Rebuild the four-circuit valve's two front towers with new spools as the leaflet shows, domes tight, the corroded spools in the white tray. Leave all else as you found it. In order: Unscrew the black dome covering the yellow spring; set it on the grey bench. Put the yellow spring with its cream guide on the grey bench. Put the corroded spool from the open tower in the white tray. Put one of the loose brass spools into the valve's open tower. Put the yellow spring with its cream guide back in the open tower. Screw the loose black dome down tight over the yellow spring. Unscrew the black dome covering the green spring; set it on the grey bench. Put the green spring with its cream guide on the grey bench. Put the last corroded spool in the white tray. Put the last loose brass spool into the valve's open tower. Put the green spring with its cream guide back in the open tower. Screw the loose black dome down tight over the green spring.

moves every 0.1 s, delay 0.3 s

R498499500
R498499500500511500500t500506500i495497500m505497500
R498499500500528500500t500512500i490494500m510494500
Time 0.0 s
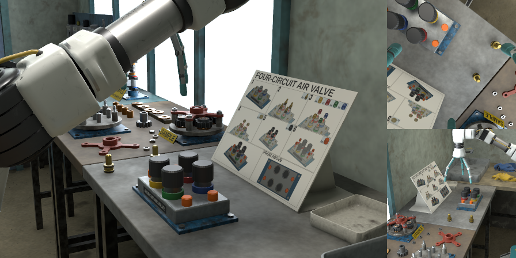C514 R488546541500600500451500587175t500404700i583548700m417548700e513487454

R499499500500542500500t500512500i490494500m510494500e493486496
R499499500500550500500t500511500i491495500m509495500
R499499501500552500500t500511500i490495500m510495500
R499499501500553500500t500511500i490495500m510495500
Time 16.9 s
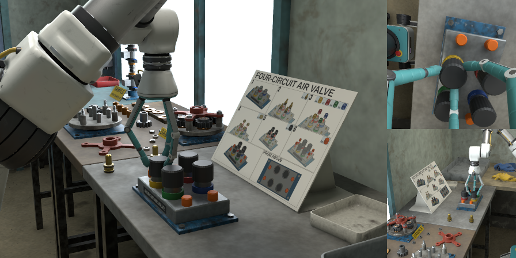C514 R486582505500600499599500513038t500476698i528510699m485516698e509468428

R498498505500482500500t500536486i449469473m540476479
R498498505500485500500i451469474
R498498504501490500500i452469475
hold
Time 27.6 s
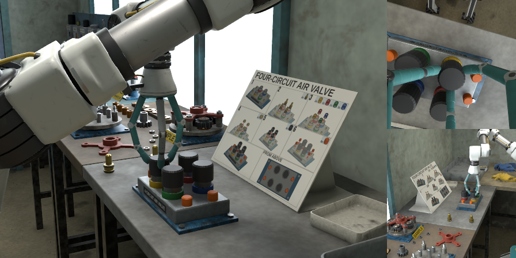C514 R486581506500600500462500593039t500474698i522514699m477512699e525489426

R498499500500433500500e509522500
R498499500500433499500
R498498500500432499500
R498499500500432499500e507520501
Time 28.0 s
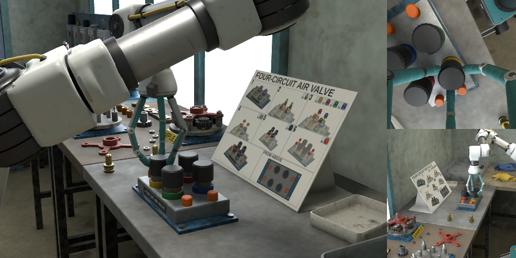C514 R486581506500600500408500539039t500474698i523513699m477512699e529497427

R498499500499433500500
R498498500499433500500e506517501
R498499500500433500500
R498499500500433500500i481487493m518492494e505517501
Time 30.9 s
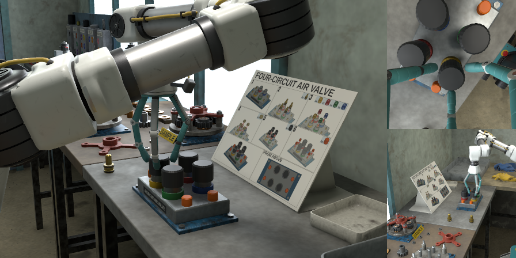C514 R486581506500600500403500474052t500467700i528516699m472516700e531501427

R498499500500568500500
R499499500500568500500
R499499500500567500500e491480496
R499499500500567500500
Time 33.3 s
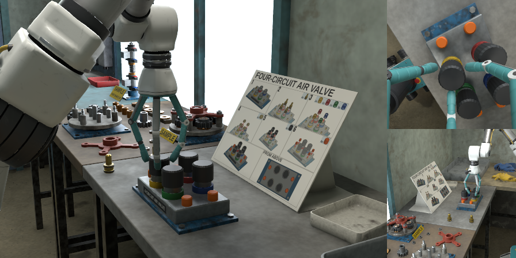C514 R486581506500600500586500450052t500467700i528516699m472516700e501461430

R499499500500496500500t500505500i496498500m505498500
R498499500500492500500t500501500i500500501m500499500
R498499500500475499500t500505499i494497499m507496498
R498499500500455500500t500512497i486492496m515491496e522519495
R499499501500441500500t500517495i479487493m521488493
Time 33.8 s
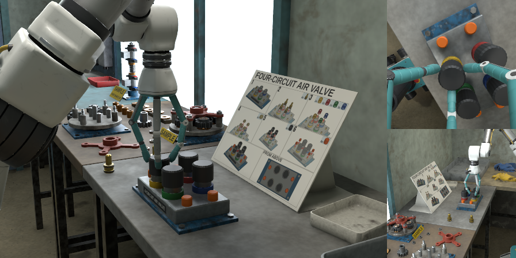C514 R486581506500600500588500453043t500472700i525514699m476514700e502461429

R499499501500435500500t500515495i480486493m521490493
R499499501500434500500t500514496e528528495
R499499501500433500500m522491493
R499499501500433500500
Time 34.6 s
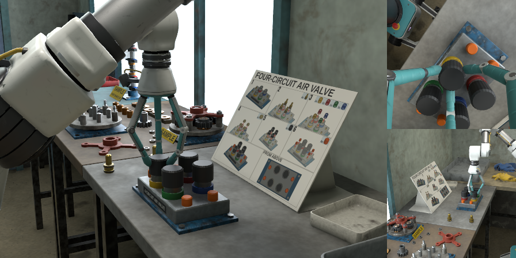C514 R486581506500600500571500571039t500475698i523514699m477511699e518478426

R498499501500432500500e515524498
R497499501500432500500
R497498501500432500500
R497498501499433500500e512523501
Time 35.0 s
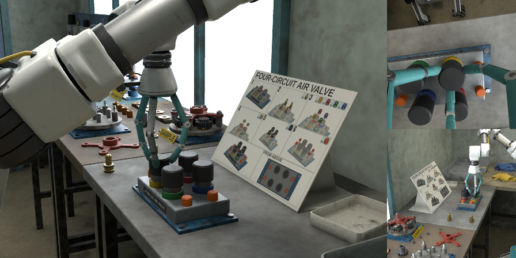C514 R486581506500600500500500600039t500475698i523514699m477512699e524486426

R497499501499433500500
R497499501500433499500i481488494m522493493e509519501
R497499500500432500500
R497499500500432500500
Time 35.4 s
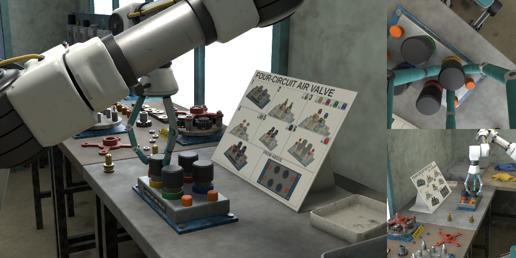C514 R486581506500600500430500571039t500475699i523513699m477512699e528493427

R497498500499432500500e508520501
R497499500500432500500
R497499500500433500500
R497499499500433500500e506519500
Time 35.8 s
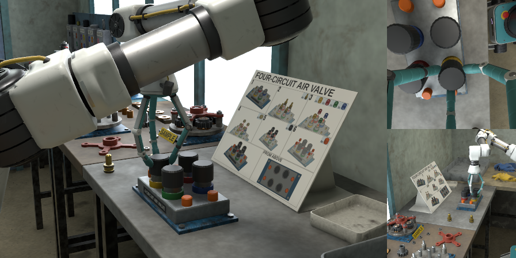C514 R486581507500600500400500500039t500475699i523514699m478512699e530500427

R498499499500433499500
R498498500500432499500
R498499499499432500500e505518501
R498499500499432500500
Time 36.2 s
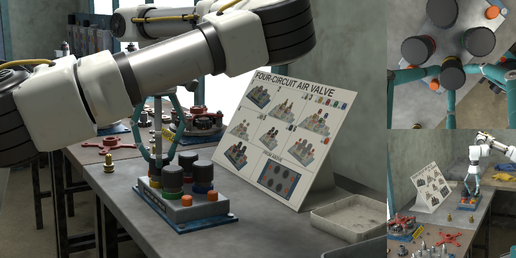C514 R486581507500600500429500430039t500475699i524514699m478512699e532506428

R499498500500436500500
R499499500500454500500
hold
hold
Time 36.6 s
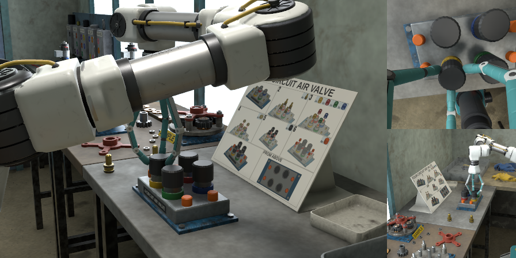C514 R486581507500600500499500400039t500475699i524514699m478512699e534512429

hold
hold
hold
Rt500507498i490494497m511496497
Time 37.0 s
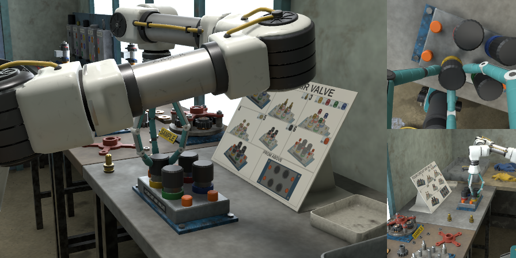C514 R486581506500600500529500404039t500475699i524514699m478512699e534514429

R499499500500502500500t500499500i500500501m500500501
R499499500500503500500i501500500m499501500
R499499500500508500500t500499500i501501500m499501500e500496497
R499499500500525500500t500499500i502501500m499501500
R499499500500545500500t500498500m498501500
R498499500500559500500t500497500i503501500m497502500e497486496
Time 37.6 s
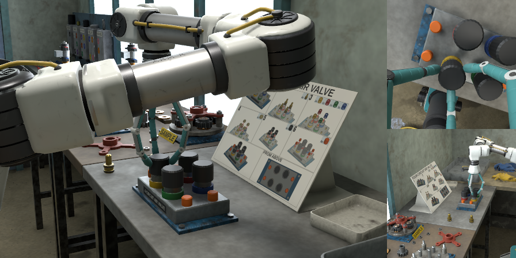C514 R486580506500600500527500404043t500473699i525514700m476513699e534514429

R498499501500565499500
R498499501500566499500t500498500m498501500e496482496
R498499501500567500500i500501500m499501500
R499499500500567500500t500498501m499501500e496482494
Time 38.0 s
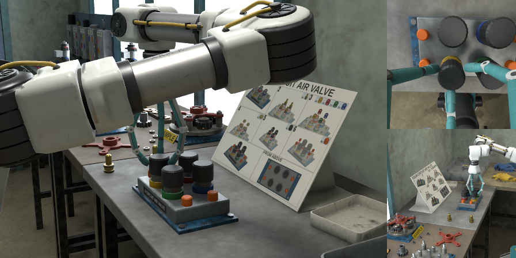C514 R486581506500600500477500403048t500470699i528516700m474515699e533509428

R499499500500567500500
R499499500500567500500
R498499500500567500500
R498499501500568500500
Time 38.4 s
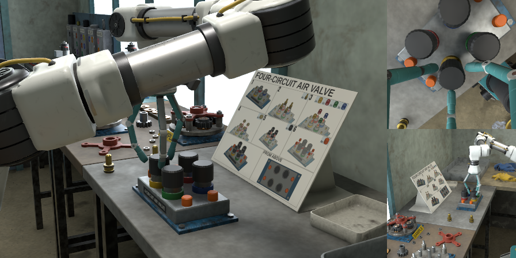C514 R486581506500600500415500447052t500468699i528517700m472516699e531503427

R499499500500568500500e492479496
R499499501500567500500
R499498500500567500500e490476495
R498499500500567500500
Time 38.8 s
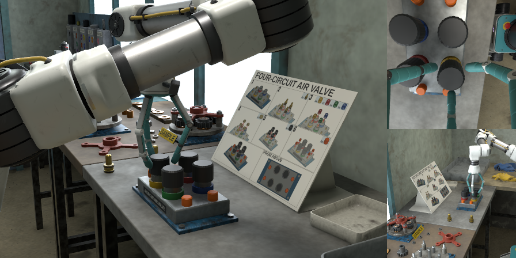C514 R486581506500600500402500522052t500467700i528517700m472516699e529497427

R499499501500567500500e489479499
R499499501500567500500
R499498500500568499500e488478498
R499499500500568500500e487478498
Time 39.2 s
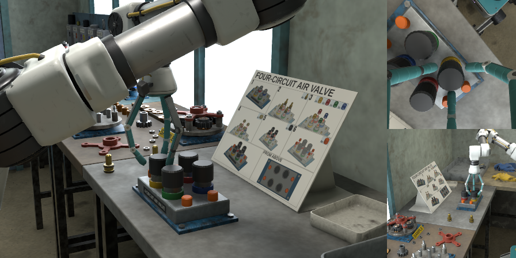C514 R486581506500600500446500584052t500467700i528517700m472516699e526489426

R499499500500567500500
R499499501500567500500e484476499
R498499500500567500500
R499499500500567499500
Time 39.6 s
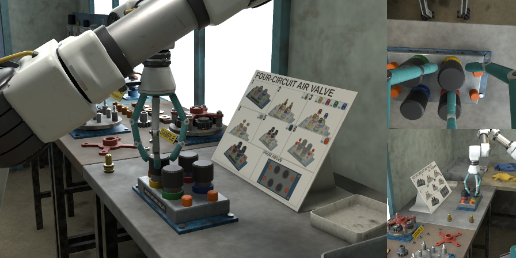C514 R486580506500600500522500598052t500467700i528517700m472516699e521481426

R498499500500567499500e479474501
R499499500500567500500
R499499501501567500500e474473503
R499499500501567500500
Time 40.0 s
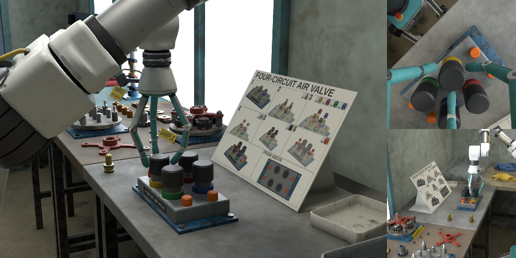C514 R486581506500600500584500554052t500467700i528517700m472516699e514473427

R499499501500564499500
R498499500500546500500
R499499501500525500500
hold
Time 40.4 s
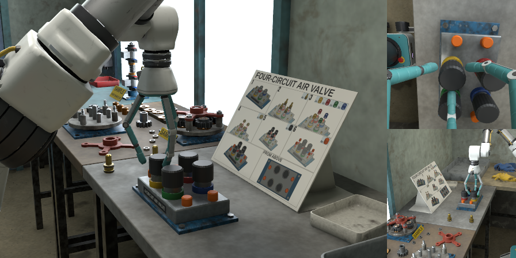C514 R486581506500600500598500480052t500467700i528517700m472516699e505464428

hold
hold
hold
R498499500500499499500t500506500i495497500m504498500
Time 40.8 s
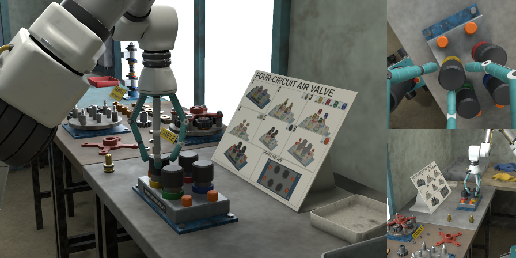C514 R486581506500600500587500451052t500467700i528517700m472516699e503462429

R498499500500498500500
R498499500500496500500t500506500m504498500
R499499500500492500500t500502499m501499500e504503499
R499499500500475500500t500506498i492495497m506496498
R498499500500455500500t500512497i484490495m514492496
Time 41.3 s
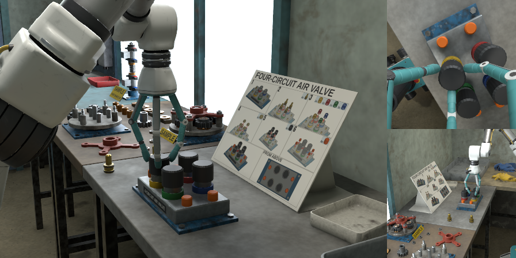C514 R486580506500600500588500452043t500473700i525515700m476514699e503462429

R499499500500441500500t500516495i479487492m520489493e528526495
R499499500500435500500i480486493m520490494
R499499500500433499500
R499499501500433500500t500514496m520491494e525528496
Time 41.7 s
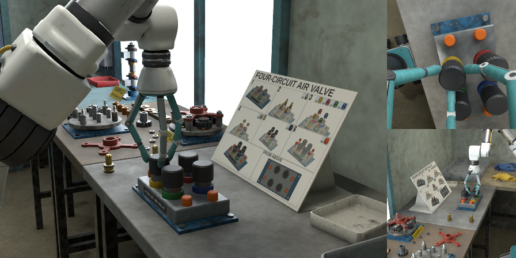C514 R486580506500600500600500492039t500475699i523515699m476512699e509467428

R499499501500433500500m521491494
R499498501500433500500
R499499501500433500500e519527499
R498499501500433500500
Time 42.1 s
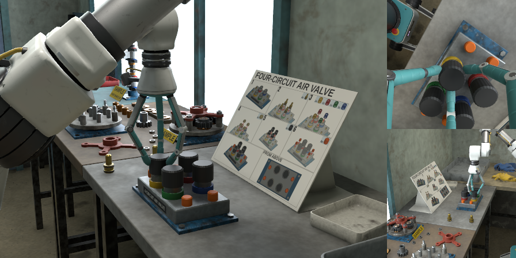C514 R486580506500600500577500564039t500476698i523514699m477513699e517476426

R498499501500432500500
R498499501500432500500e515525499
R498499501500432500500
R498499501500433499500
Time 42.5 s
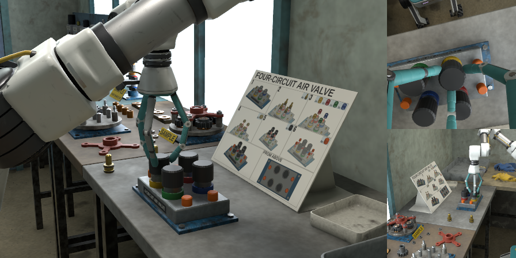C514 R486580506500600500509500600039t500475698i523513699m477513699e523484426

R498498501500433499500e511522501
R498499500500433500500i479489494
R498499500499433500500e510520500
R498499500499433500500
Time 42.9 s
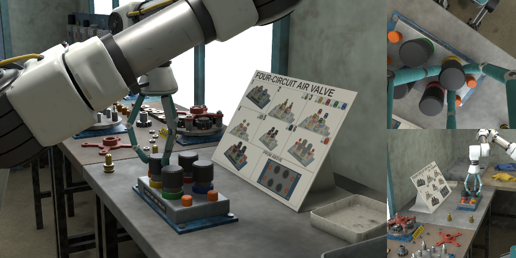C514 R486580506500600500436500577039t500475698i523513699m477513699e527492426

R498499501500433500500e508521501
R497499501500432500500
R498499500500432500500e507519500
R498499500500432500500
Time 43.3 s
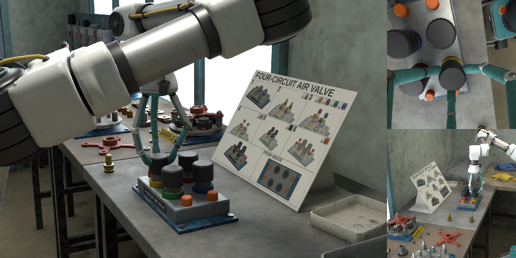C514 R486580506500600500400500510039t500475698i523514699m477513699e530499427

R498499500500433500500
R498499500500433500500e506521501
R498499500500433500500
R498499500500433499500e504516501
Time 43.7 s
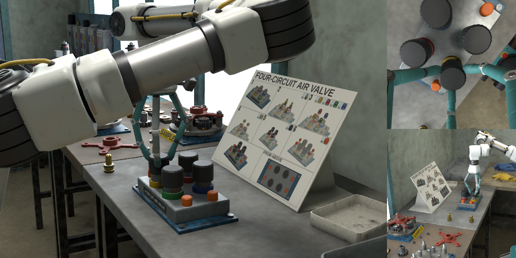C514 R486580506500600500423500436039t500475698i523514699m478513699e532505428

R498499500500432499500t500513497i478488493
R498499500500436500500
R499499500499454500500
hold
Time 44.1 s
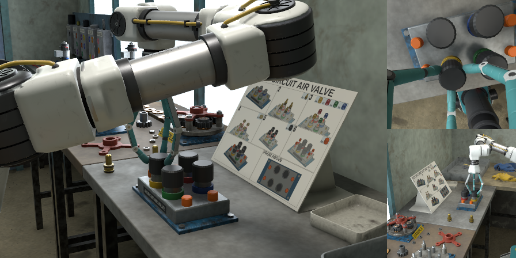C514 R486580506500600500490500400039t500475698i523514700m478513699e533511429

hold
hold
hold
hold
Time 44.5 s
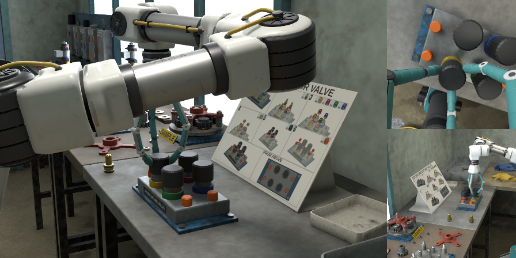C514 R486580506500600500530500405039t500475698i523514699m478513699e534514430

Rt500507499i489494497m510495498
R498499500500502500500t500499500i500500501m500500501
R498499500500504500500i501500500m499500500
R498499500500508500500t500499500i501501500m499501500
R499499500500526500500t500498500i501501499m499501499e499492496
R499499500500545500500t500497500i502501500m498501500
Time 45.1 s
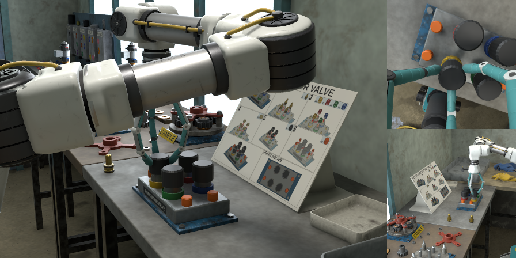C514 R486580506500600500529500404042t500474699i525514700m476513700e534514429

R499499500500560499500t500497500i503502500m497502500
R499499501500563499500i502501500m498501500e497485496
R499499501500546500500t500498500m498501500
R498499501500525500500m499501500
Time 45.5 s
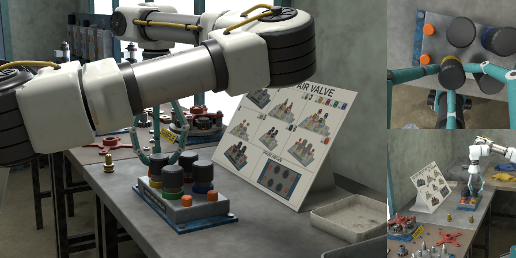C514 R486580506500600500496500400046t500471699i527515700m475514699e533511429

Rt500498501
hold
hold
Rm499500500
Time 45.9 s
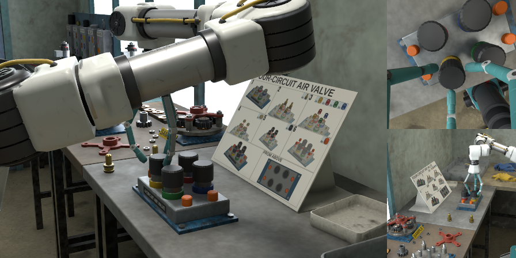C514 R486580506500600500450500413050t500469699i528516700m473516699e533508428

Rt500505500i495497500m504498501
R499499500500499500500
R499499500500497500500t500506500i495497500m504498500
R499499500500496500500t500504499i496497499m504497499
R499499500500484500500t500510497i488493496m511493496
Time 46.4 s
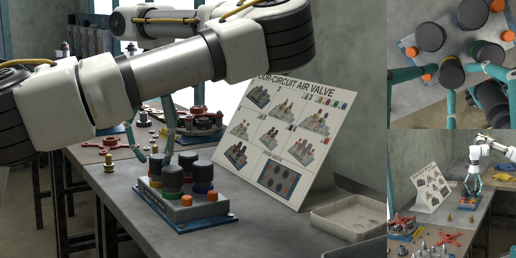C514 R486580506500600500449500414045t500471700i525514700m475515700e533508428

R499499500500464500500t500516495i480488493m518489494e503510499
R499499501500446500500t500516495i479487492m520489493
R498498501500436500500i480487493
R498498501500444500500i481486493e503513501
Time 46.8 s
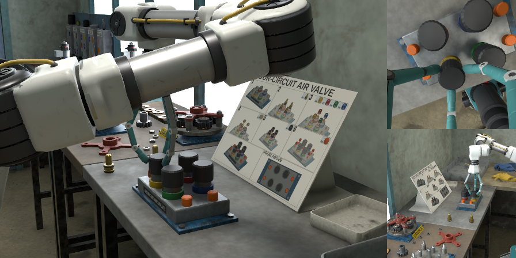C514 R486580506500600500464500407040t500474699i523514699m478513699e533509428

R498497500500465500500
R499496500500484499500
hold
hold
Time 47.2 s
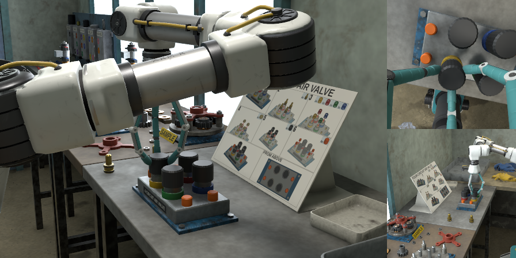C514 R486580506500600500526500403039t500474698i523514699m478513699e534513429

hold
R498487501500500500500
R498475502
R497470507
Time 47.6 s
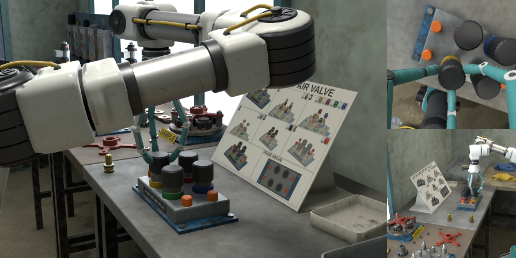C514 R486579506501600500530500405039t500474698i523514699m478513699e534513429

R496473514500501500500
R495482530500503500500
R493489547500504500500
R491494560500504500500e482496549
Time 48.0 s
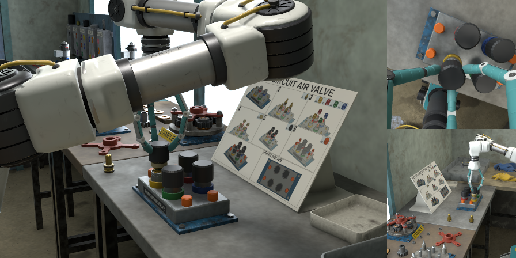C514 R485571508500600500530500405039t500474698i523514699m478513699e532509431

R490498566500504500500e478498553
R491501563500504500500i480485493m519490494e477499549
R492506555
R494517543501503499500
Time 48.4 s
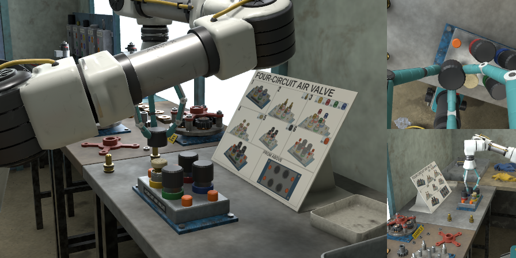C514 R483569526500600499526499403039t500474698i523514699m478513699e527507447

R495530531501503499500
R496545519501503499500
R497556509501503500500e503529507
R498556503
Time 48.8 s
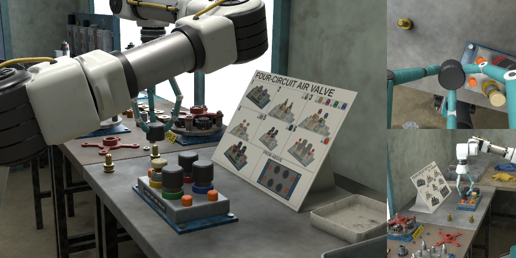C514 R481574542500600499522499403039t500474698i523513699m479513699e520509460

R499548500
R499535500
R499524500
R499513500
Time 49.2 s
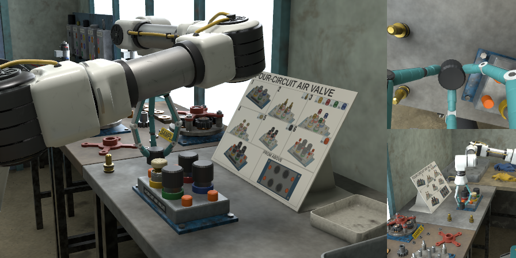C514 R481592544500600499520499402039t500474698i523513699m479513699e521519462

hold
hold
hold
Rt500508498i490493497m509495497
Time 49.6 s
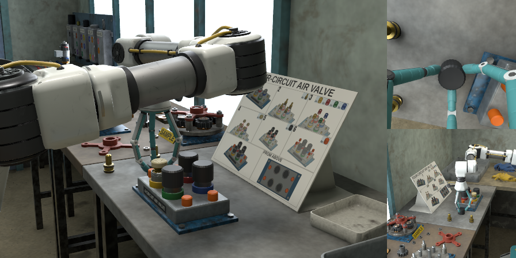C514 R481598544500600500520500402039t500474698i523513699m479513699e522522462

Rt500501500i500500501m500500501
Rt500499500i501501500m499501500
Rt500499500i501501500m499501500
Rt500498500i501501500m499501500
Rt500497500i502501500m498501500
Rt500495500i504502500m495502500
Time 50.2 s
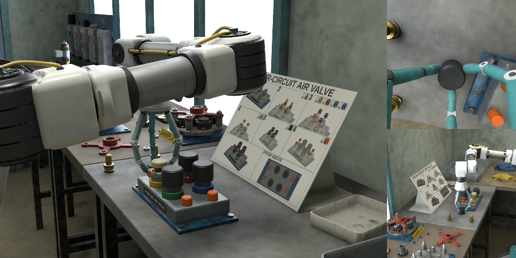C514 R481598544500600500520500402043t500472699i525515700m477514699e522522462

Rm495502500
Rt500498501
Rt500499501
R499490500m499500500
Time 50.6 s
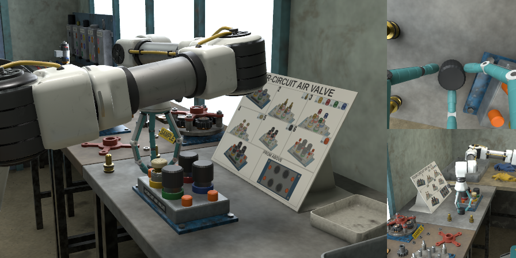C514 R481598544500600500520500402050t500468699i528516700m474516699e522523462

R499474501
R499457500e497477498
R498444498e497470495
R499444492e498469492
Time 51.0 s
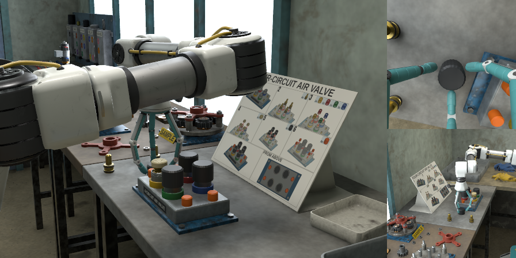C514 R481597544500600500520500402054t500466700i529517700m471517699e522521462

R500452485
R502466474
R503480462
R505490450
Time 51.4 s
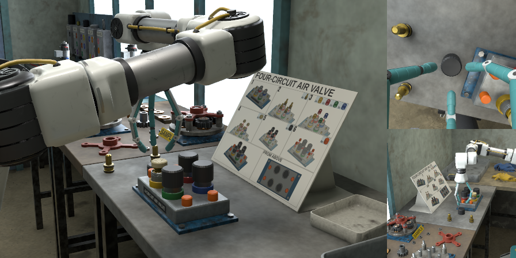C514 R481580543500600500520500402054t500466700i529517700m471517699e521511459

R506496441e523499450
R507498438e521498447
R506501439
R504506449
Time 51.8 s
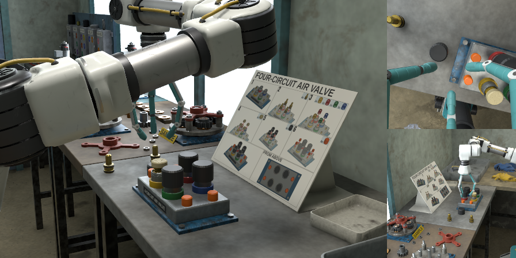C514 R483573530500600500520500402054t500466700i529517700m471517699e527509447

R503512464
R501519479
R500524491
R499525497
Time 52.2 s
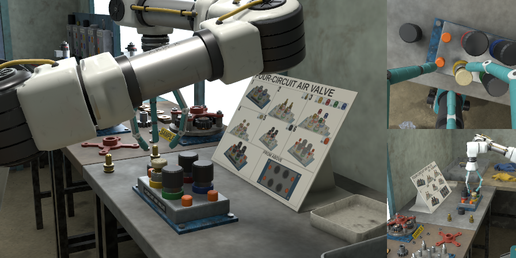C514 R485574510500600501520501402054t500466700i529517700m471517699e533510431

R499522500
R498516500
hold
hold
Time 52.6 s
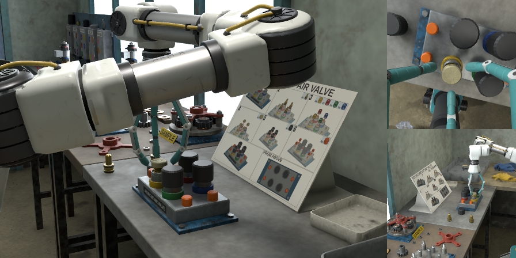C514 R486582506500600500520500402054t500466700i529517700m471517699e534515429

hold
hold
Rt500506500i495497500m504498501
Rt500512500i490494500m509495501
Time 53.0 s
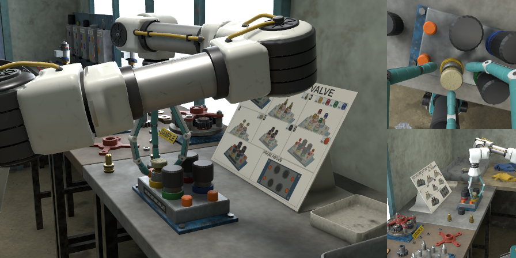C514 R486585506500600500520500402054t500466700i529517700m471517699e534516429

Rt500513500i490494500m510494500
Rt500501500i495497500m506497500
Rt500505498i494496498m507496498
Rt500509498i490494497m510495497
R499497501t500510498i490494497m509495497
